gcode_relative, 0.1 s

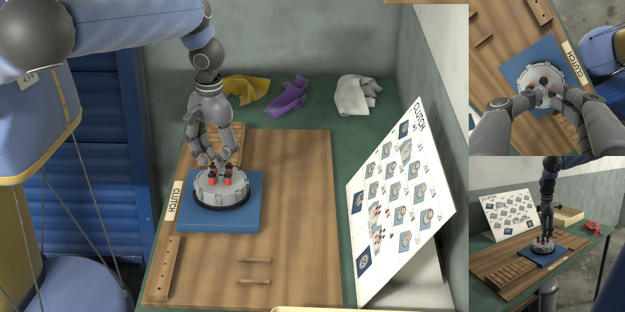R 641 -102 947, 0 1 -100, -91 40 0, 13, tips 0 -18 177, 15 17 178, -15 17 178. Base. Camera 1049 -1318 1805, -23 80 -56, 96 26 -3

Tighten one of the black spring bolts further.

G91 G1 X0.7 Y-2.1 Z0.3 A-0.3 B-0.1 C10.2 S12.4
